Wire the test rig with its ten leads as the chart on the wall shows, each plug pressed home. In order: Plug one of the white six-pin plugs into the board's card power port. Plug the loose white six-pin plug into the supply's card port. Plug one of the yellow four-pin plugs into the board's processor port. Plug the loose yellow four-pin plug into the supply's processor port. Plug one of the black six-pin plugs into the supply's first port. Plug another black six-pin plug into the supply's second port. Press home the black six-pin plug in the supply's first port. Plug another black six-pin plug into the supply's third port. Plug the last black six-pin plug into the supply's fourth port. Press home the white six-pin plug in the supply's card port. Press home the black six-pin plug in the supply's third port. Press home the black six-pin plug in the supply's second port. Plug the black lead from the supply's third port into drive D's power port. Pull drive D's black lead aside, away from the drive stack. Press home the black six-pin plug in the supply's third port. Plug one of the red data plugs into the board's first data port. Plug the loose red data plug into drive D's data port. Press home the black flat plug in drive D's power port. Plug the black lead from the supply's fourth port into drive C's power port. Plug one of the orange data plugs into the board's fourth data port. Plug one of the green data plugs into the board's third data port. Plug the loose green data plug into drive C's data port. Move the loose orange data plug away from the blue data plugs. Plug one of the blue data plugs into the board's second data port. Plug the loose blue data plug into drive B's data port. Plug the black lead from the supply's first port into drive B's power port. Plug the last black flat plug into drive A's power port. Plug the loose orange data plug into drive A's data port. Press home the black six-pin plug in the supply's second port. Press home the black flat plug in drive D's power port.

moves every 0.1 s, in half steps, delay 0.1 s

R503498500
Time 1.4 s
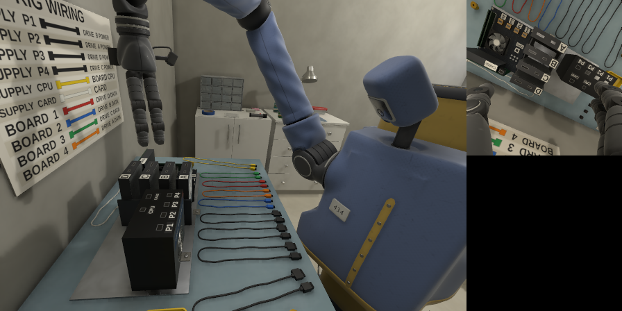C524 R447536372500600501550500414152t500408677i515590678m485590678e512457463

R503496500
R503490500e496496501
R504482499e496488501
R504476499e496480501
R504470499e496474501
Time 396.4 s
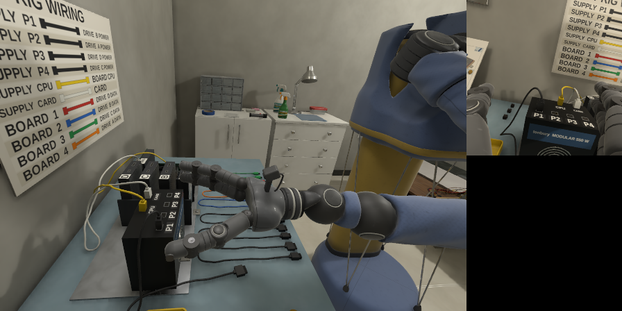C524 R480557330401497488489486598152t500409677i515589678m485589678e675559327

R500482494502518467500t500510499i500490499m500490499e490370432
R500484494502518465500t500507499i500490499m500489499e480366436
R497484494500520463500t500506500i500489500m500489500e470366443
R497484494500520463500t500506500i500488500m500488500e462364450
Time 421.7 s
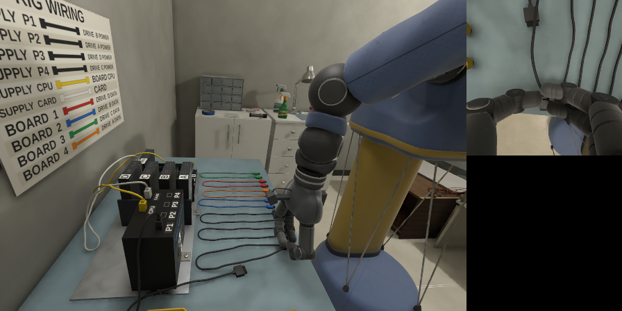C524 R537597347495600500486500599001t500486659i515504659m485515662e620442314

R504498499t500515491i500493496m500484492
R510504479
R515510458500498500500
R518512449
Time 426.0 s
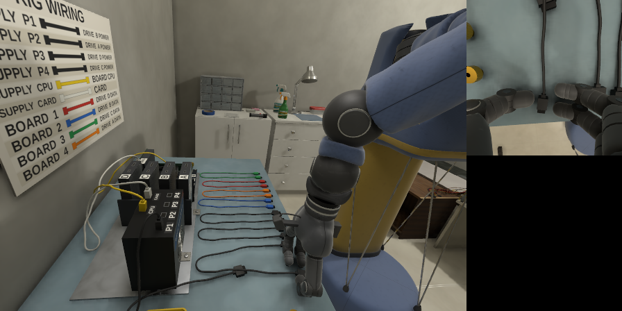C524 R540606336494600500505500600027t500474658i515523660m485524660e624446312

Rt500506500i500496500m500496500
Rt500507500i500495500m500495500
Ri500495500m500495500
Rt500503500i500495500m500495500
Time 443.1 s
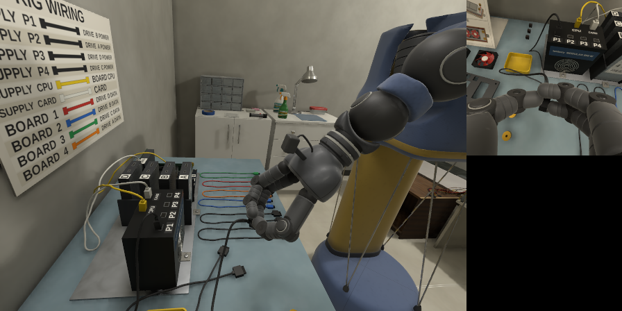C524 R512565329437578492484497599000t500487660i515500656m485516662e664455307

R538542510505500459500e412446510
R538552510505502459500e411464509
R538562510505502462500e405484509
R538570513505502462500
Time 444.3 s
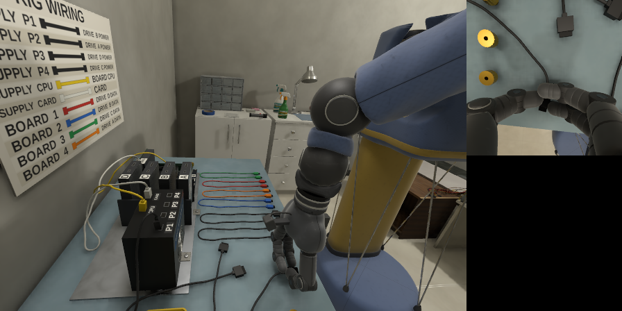C524 R534602333494600499484500599000t500487660i515500656m485516662e624449311

R504504504t500506496
Rm500488494
hold
Rt500505497m500491496
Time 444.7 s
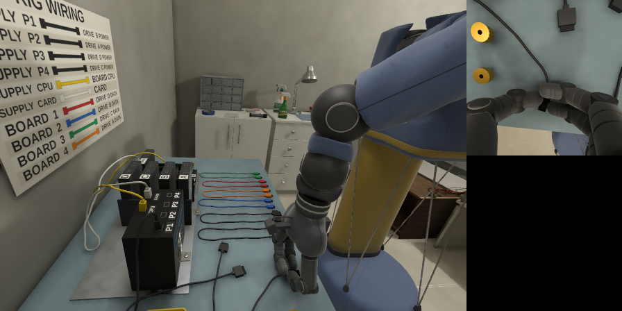C524 R535604334495600499484500599000t500486660i515503657m485515662e624451311

Rt500502499m500497499
Rt500499500m500501500
Rt500498500i500502500m500503500
Rt500496500i500504500m500504500
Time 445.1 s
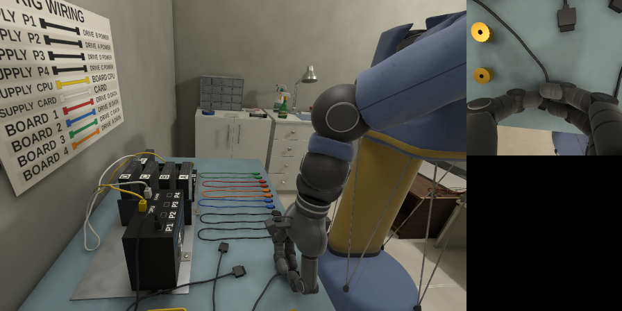C524 R535604334495600499484500599001t500486660i515503657m485516662e624451311

Rt500492499i500514501m500508499
Rt500489499i500519503m500510499
Rm500505498
Rt500496499m500502499
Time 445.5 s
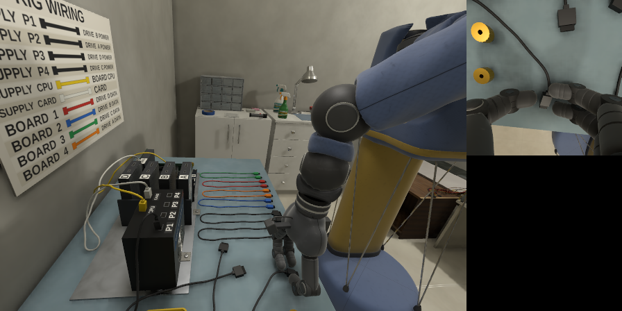C524 R535604334495600499484500599023t500476660i515518659m485525661e624451311

R501496501i500504500
Ri500502500
hold
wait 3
R499500504
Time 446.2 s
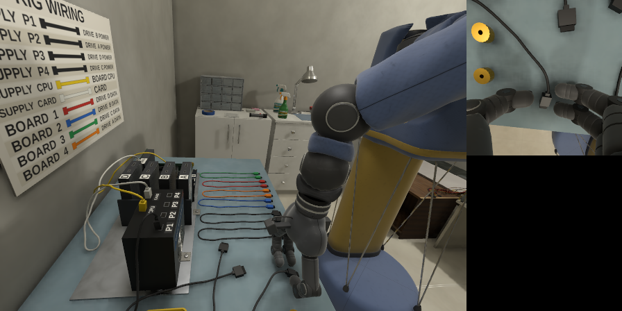C524 R535604334495600499484500599028t500474659i515524660m485525660e624451311

R496504504
R494506506
R496506504
R497502503
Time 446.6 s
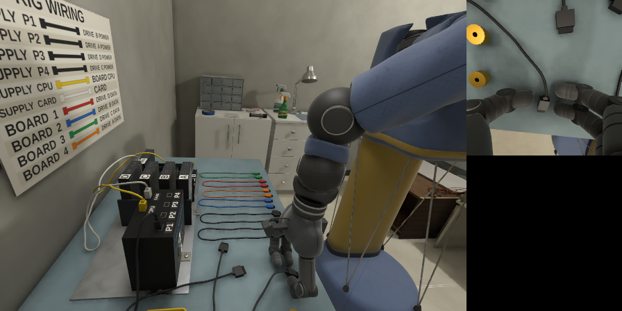C524 R534605335495600500484500599028t500474659i515524660m485525660e622452311

hold
hold
hold
hold
R503492503498508510500
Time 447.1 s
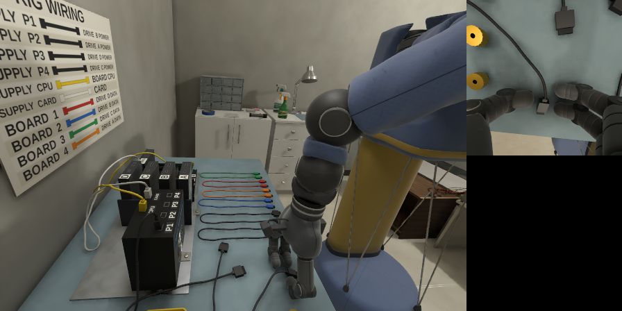C524 R534606335495600499484500599028t500474659i515524660m485525660e622453310

R501488504498516518500
R503488503497518523500
R500492503497516523500
R500498503498512516500
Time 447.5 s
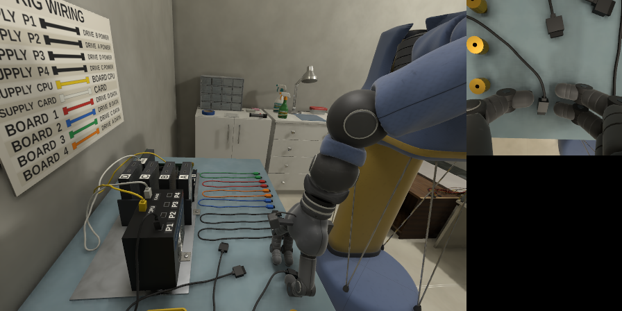C524 R533604335482598499495500600028t500474659i515524660m485525660e630453309

R500500503500506508500
R501500504
hold
hold
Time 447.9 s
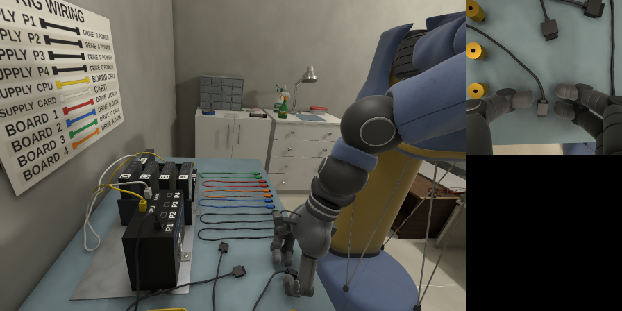C524 R533605335477597500499500600028t500474659i515524660m485525660e636456307

hold
hold
Rt500505500i500496500m500496500
Rm500495500
Rt500505500i500495500m500495500
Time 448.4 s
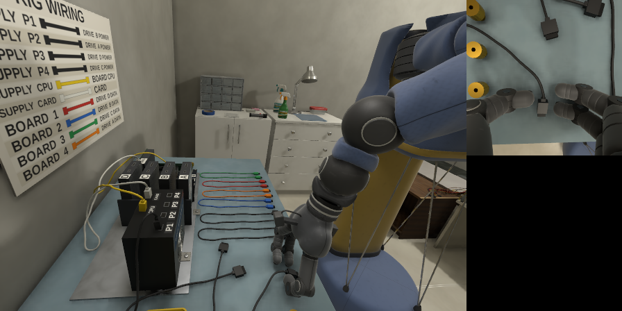C524 R533605335477597500499500600026t500475659i515523660m485524660e637456307

Rt500503500i500495500m500495500
Rt500503500i500496500m500495500
Rt500503500i500495500m500495500
Rt500503500i500495500m500495500
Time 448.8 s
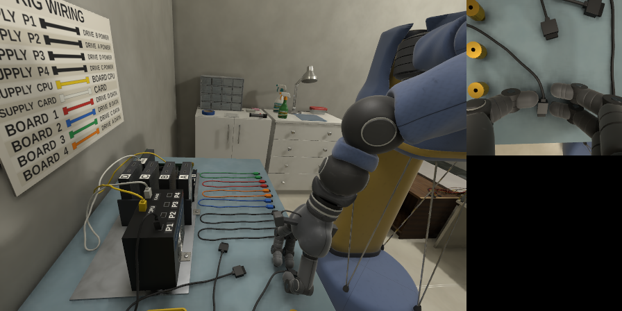C524 R533605335477597500499500600015t500480659i515517660m485518660e637456307

Rt500504500i500495500m500495500
Rt500499500i500495501m500500499
Ri500495500m500501499
Ri500495500
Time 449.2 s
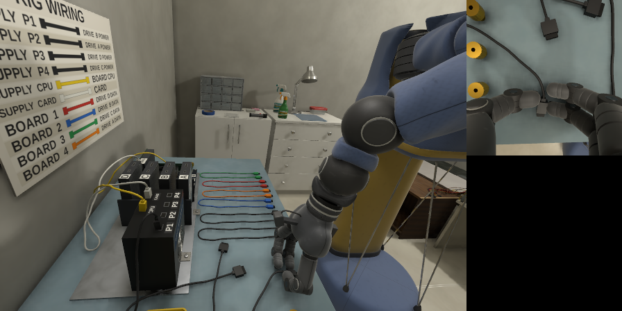C524 R533605335477597500499500600008t500482659i515512660m485515661e637456307

Rt500504498i500499499m500497499
Rt500507497i500498498m500494498
Rt500507497m500494498
Rt500506497i500498498m500494498
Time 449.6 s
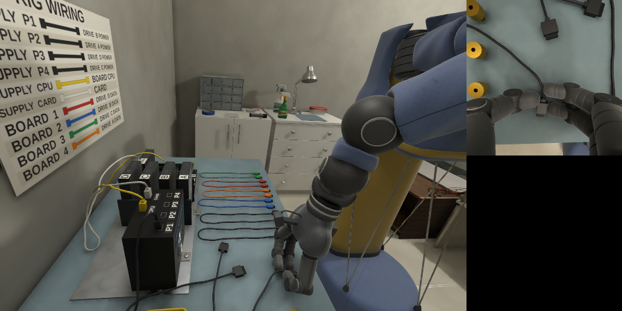C524 R533605335477597500499500600005t500483658i515508659m485515660e637456307

Ri500497499
Rt500506497m500493497
Ri500497499
Rt500506497m500492497
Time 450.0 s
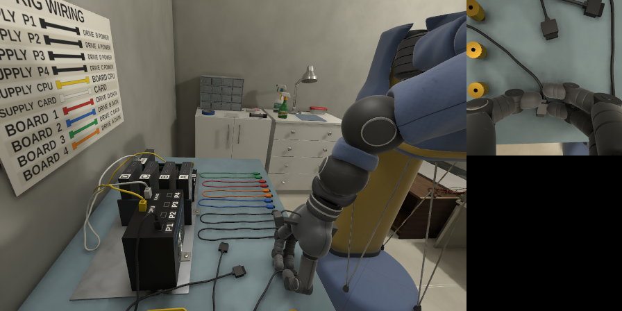C524 R533605335477597500499500600003t500485658i515507659m485515660e637456307

Rt500507497i500497498
R501492501
R501484501i500497498m500491496
R500474500t500508496i500496498
R497466497m500490496e499480504
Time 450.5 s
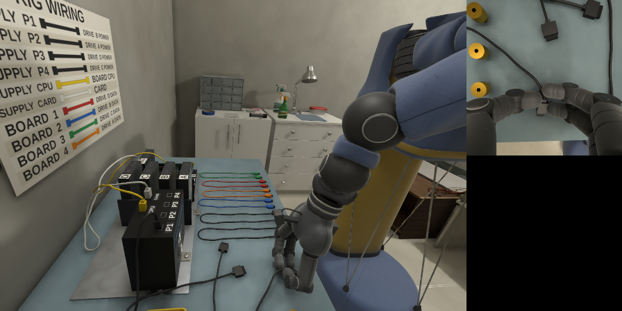C524 R533603335477597500499500600002t500485658i515506658m485515661e637455308

R494460494e497474506
R494460494t500508495i500496498e497476506
R497474497t500509495m500489495e497488503
Ri500496498
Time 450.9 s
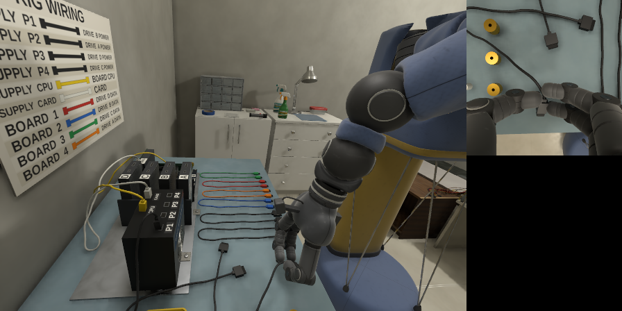C524 R532596334477597500499500600002t500486658i515505658m485515661e638449309

hold
Rt500510495i500495498
R503500503m500488494
R507520507t500510494i500495497
R510542513t500511494i500495497m500487494
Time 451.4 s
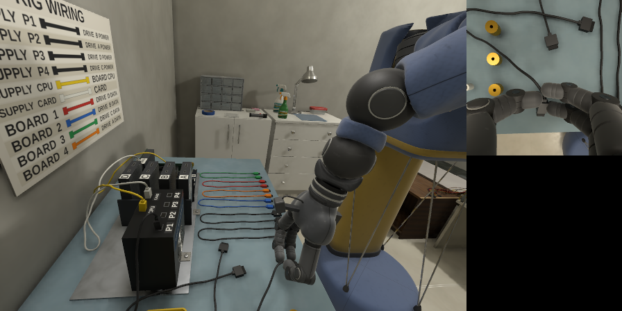C524 R532596334477597500499500600001t500486658i515505658m485515661e638448309

R508544511
R506530506i500495497
R503512503t500511493m500486493
hold
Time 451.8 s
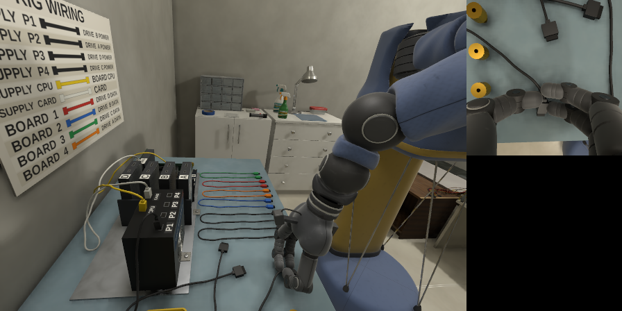C524 R533604335477597500499500600001t500486658i515504658m485515661e637455307

Rt500513493i500493496m500485493
hold
hold
Rt500511493i500496497m500487493
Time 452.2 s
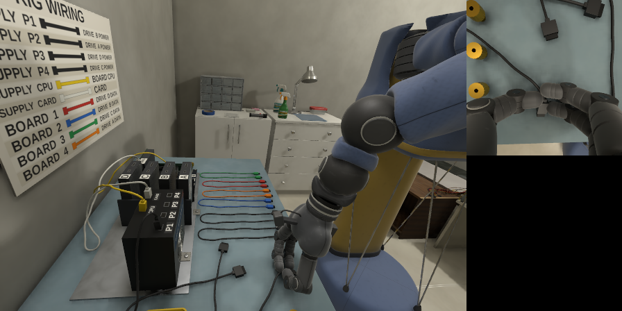C524 R533605335477597500499500600000t500487658i515504658m485515661e637456307

Rt500503497i500505500m500495496
Rt500493501i500514502m500503499
Rt500490502i500516502m500506499
Rt500490502i500514502m500507500
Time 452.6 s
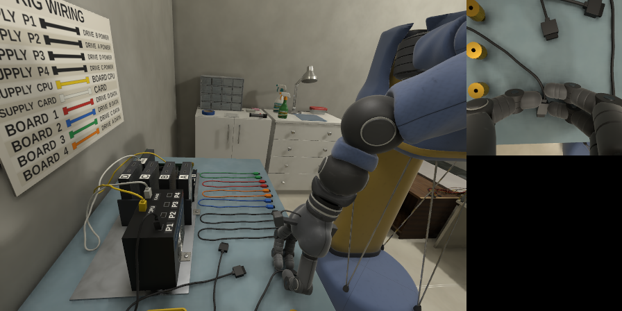C524 R533605335477597500499500600009t500483658i515512659m485516660e637456307

Rt500495500i500507501m500505500
Rt500499499m500502500
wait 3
R503498503
R506498503
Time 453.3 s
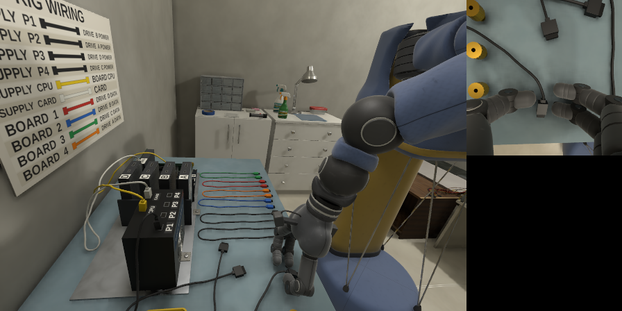C524 R533605335477597500499500600023t500477659i515522660m485522660e637456307

hold
hold
hold
R503494500
R504492501
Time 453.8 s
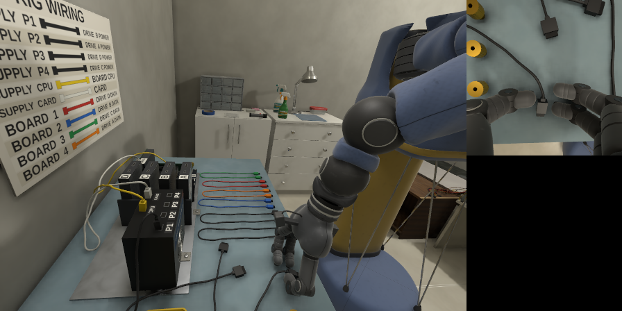C524 R533605335477597500499500600023t500477659i515522660m485522660e637456307

hold
R504496501
R504500501
R503502503
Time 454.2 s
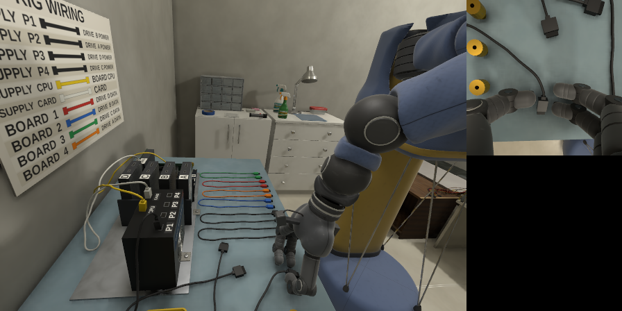C524 R534604335477597500499500600023t500477659i515522660m485522660e638455307

hold
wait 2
R501496501t500506500i500495500m500495500
hold
Rt500505500i500495500m500495500
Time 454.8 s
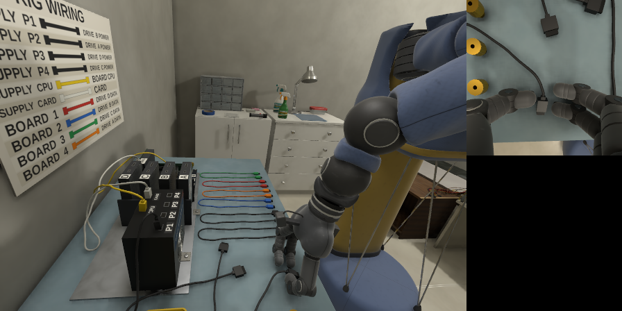C524 R534605335477597500499500600020t500478659i515521660m485521660e638456307

Rt500503500i500495500m500495500
Rt500503500i500495500m500495500
Rt500498500i500495500m500500499
Ri500494500m500501500
